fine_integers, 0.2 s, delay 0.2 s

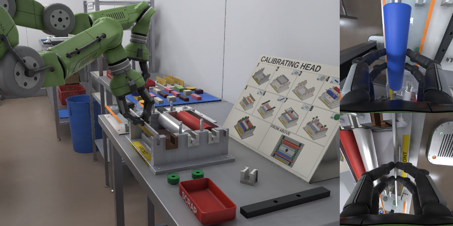R 381 -13 96, 34 0 -94, -94 0 -34, 0, tips 19 -9 146, 18 5 145, -18 5 145, -18 -9 145. L 437 286 141, -21 0 -98, 98 0 -21, 36, tips 19 25 146, 18 -27 146, -18 -27 146, -18 26 145. Base. Camera 98 -925 381, 36 89 -27, 93 -38 0
38106,-1347,9590,-20271,20378,-3629,0,1856,-917,14573,1842,509,14494,-1842,493,14498,-1842,-941,14490,43722,28583,14090,-21138,-21031,2180,3624,1893,2549,14581,1842,-2675,14589,-1842,-2669,14597,-1842,2563,14549,0,0,0

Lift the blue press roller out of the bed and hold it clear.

37808,-1363,9185,-20697,20788,-2942,0,1854,1660,13004,1842,-2785,12199,-1842,-2722,12294,-1842,2537,12116,43771,28589,14295,-21130,-21028,2166,2142,1877,-1009,12805,1842,2227,11697,-1842,2226,11705,-1842,-2102,11765,-1,9,-1
